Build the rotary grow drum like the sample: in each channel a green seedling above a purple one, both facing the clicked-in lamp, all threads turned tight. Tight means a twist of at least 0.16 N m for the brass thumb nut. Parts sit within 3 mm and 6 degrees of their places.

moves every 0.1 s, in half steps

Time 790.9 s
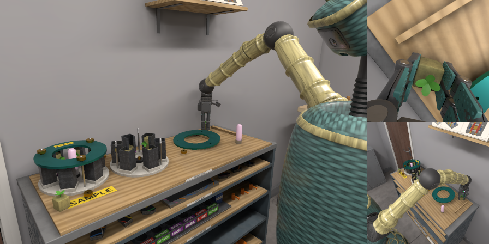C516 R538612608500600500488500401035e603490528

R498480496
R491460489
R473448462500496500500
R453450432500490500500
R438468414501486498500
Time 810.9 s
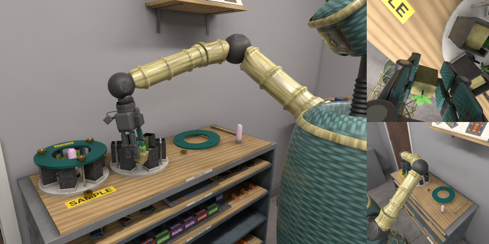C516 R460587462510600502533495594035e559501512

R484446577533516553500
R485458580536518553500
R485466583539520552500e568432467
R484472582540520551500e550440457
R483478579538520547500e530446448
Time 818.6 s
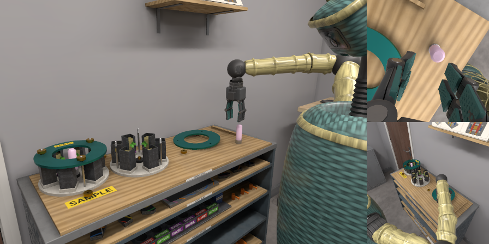C516 R569584553503600503574500433050e686521539

R538514515494514505500e548626532
R529518511495510504500e533602523
R515518503496506502500e517566514
R503510500e505528506
R500500497
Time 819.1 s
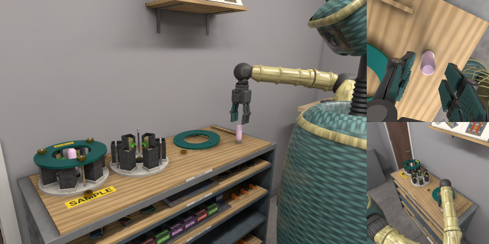C516 R575588556500600499570500428050e694544545

hold
hold
hold
hold
R500500500
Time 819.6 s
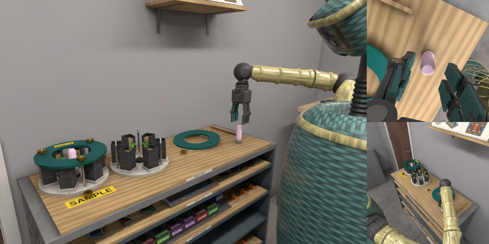C516 R575588556500600499570500428050e694544544

hold
hold
R498520499e501520506
R498542499e502542511
R500564500e502560514
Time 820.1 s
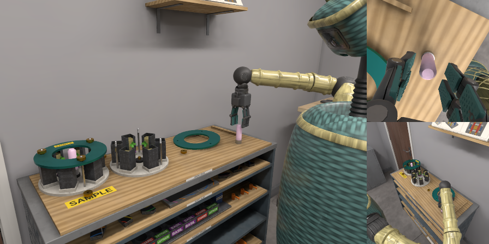C516 R575594555500600500570500428050e694549546

R501574498e504564512
R500568497e503556510
R498552499
R498538499
R500526497
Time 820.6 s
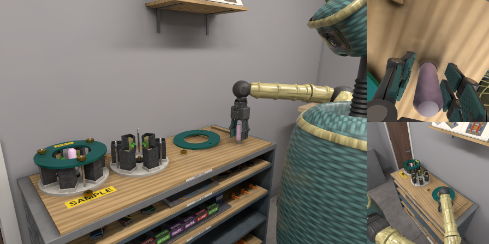C516 R575609555500600500570500428050e695560548

R501514498
hold
hold
R498498499500502500469
hold
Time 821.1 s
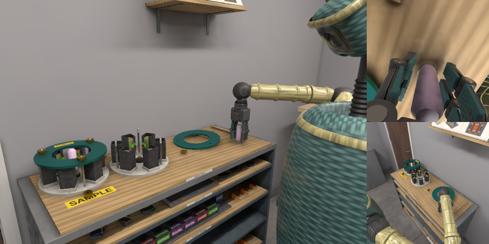C516 R575610555500600500569500428036e695561548

hold
hold
hold
R498500499500500500492
hold
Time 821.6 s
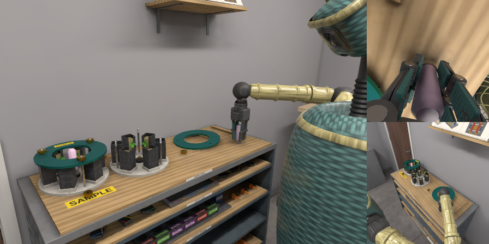C516 R575610555500600500569500428025e695561548

hold
hold
hold
R498500496
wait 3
R487482494
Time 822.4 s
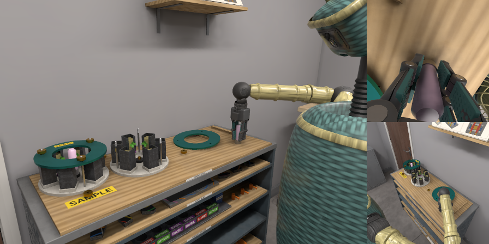C516 R575610555500600499569500428025e695560548

R472464485
R439454472
R411454456
R392456448e396386512
R387460445e389400507
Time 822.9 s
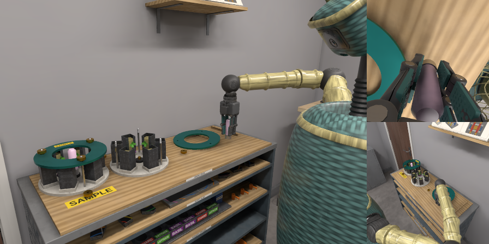C516 R557599547501600500569499428025e676536550

R386464446e388410502
R388466450e386418495
R388468450e384428491
R386468446e384436487
R387466445e383444481
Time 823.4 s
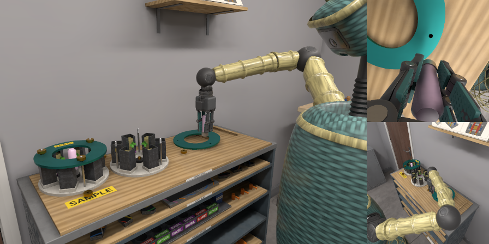C516 R526590532501600500569499428025e644513548

R388466447e386452478
R387468449e386458473
R387468449e386464471
R388466447e388470467
R388468447e391476464
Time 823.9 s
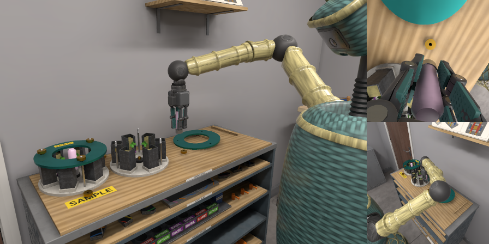C516 R496582518501600500569499428025e612502540

R389472449e393484461
R391476450e397488459
R399488453e405496462
R410502458e412504465
R424520466e426512472
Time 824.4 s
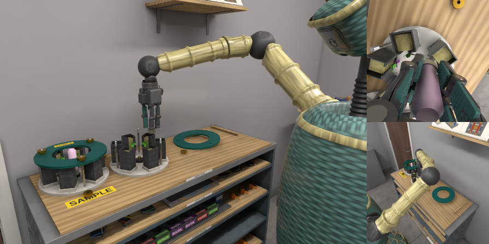C516 R468578504501600499569499428025e584500529

R438532473e438516480
R457542482
R472546488
R485546494
R492542497
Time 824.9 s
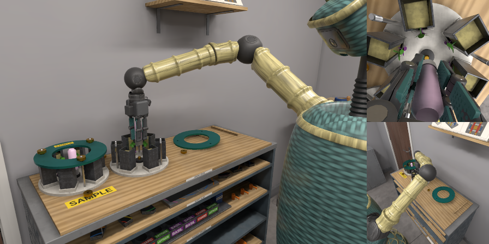C516 R457589499500600500569500428025e572504525

R497540498e491518509
R498538499
R500532500
R500526500
R501514498
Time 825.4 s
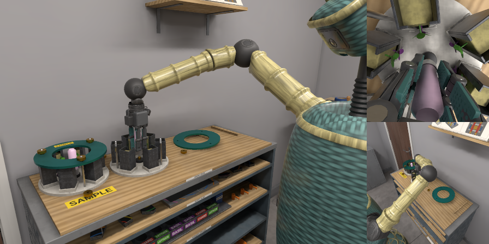C516 R457599499500600500569500428025e569508527

hold
hold
R500498500
R500500500
hold
R500500500
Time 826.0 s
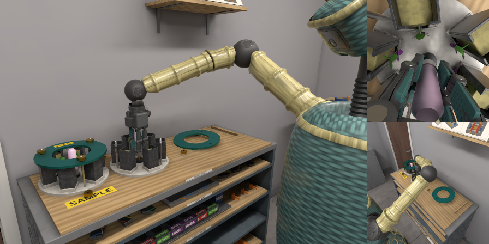C516 R457600499500600500569500428025e569508527

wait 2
R502500501
R503500502
R503504502
R502508501
R500510500
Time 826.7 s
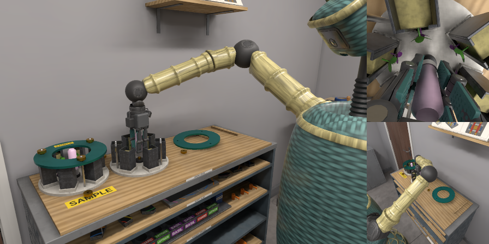C516 R457600500500600499569500428025e570508527

R500510500
R500510500
R500512500
R500514500
R500518500e497510505
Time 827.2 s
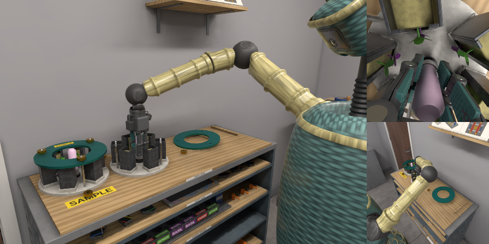C516 R457604500500600499569500428025e569510527

R500520500502498501500e497512508
R502526501
R502534501
R502538501
R502540501
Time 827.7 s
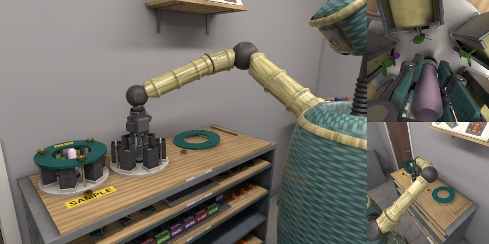C516 R457605499498600500570501429025e569511528

hold
hold
R502518501
R502500501
R502496501
hold
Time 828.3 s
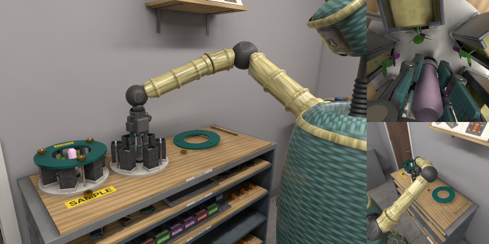C516 R457605499499600500570501429025e569510528

hold
R502498501500500500512
R502500501
hold
hold
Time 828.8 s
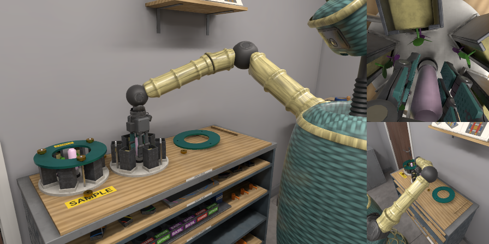C516 R457605500499600500570501428037e569510528

hold
hold
hold
hold
R498480499
R500454500e510490497
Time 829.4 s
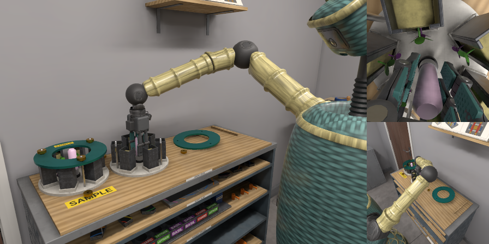C516 R457602500499600500570501429037e569509527

R501430498e515480493
R504418501e519474491
R516408509e531468495
R535408520500500497500e546466501
R567434537500498497500e569474517
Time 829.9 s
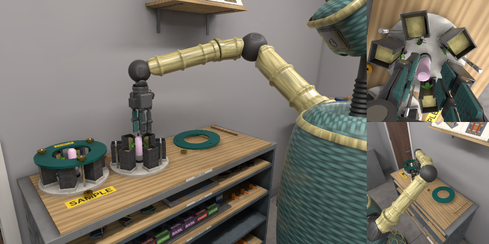C516 R463579503499600500570500429037e577502527

R591468552502496497500e591486535
R602500560e598500542
R604518561502498497540e599508543
R604526561501496496540e596514541
R605526560501496496540e598518538
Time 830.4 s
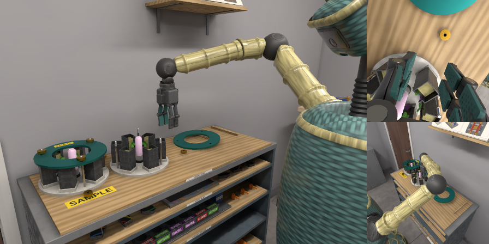C516 R490581519501600501572500431060e604501537

R605528560502498497533e599524536
R604528561502498497500e600526532
R604528561501496496500e600530529
R605528560502496494500e600534524
R602528557e598538521
